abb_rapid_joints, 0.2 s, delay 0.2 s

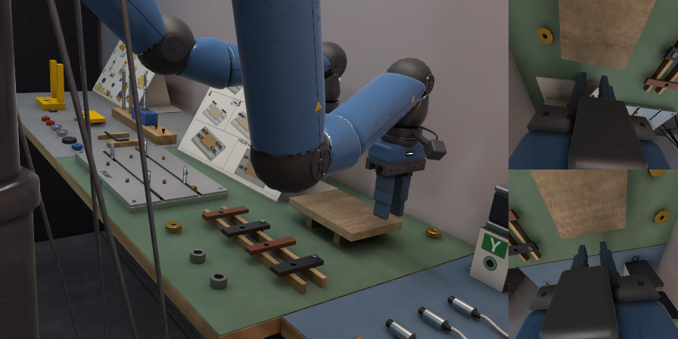R joints 8 9 100 -1 -109 -74, 480 -278 88, -1 -2 -100, 91 -42 0, 25. L joints -32 38 55 -2 -93 -82, 568 -83 89, 2 3 -100, -91 41 0, 26. Torso joints 782. Base. Camera -399 -515 429, 82 48 -31, 53 -85 8
T_ROB_R: MoveAbsJ [8.1,9.1,99.9,-1.5,-109.4,-74.0], vmax, fine, tool0;
T_ROB_R: g_MoveTo 25.3;
T_ROB_L: MoveAbsJ [-32.3,38.2,54.7,-2.1,-93.0,-82.0], vmax, fine, tool0;
T_ROB_L: g_MoveTo 25.7;
Set_torso [781.6];
Set_base [0.0,0.0,0.0];

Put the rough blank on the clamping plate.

T_ROB_R: MoveAbsJ [8.1,8.6,96.2,-1.4,-105.2,-73.8], vmax, fine, tool0;
T_ROB_L: MoveAbsJ [-31.9,39.0,48.9,-1.4,-88.2,-81.8], vmax, fine, tool0;
